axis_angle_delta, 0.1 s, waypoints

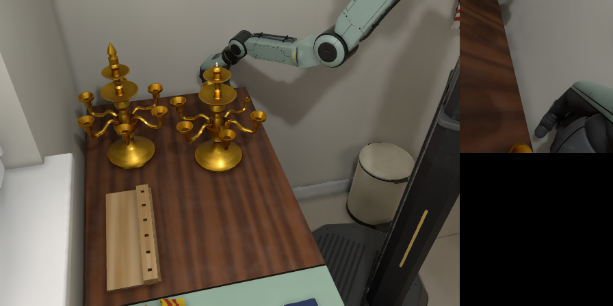R 685 -141 58, -1 -21 -98, 100 -9 1, 42, tips 20 14 149, 20 98 150, 8 52 90, -13 48 80. Base. Camera 12 1094 1009, 33 -66 -68, -89 -45 0

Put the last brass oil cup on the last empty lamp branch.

position: 0.0 -0.1 -0.1; rotation: -0.60 -0.80 -0.04 0.2; gripper: 4.2; thumb: 0.0 0.0 0.0; index: 0.0 0.0 0.0; middle: 0.0 0.0 0.0; ring: 0.0 0.0 0.0
base: 0.0 0.0 0.0
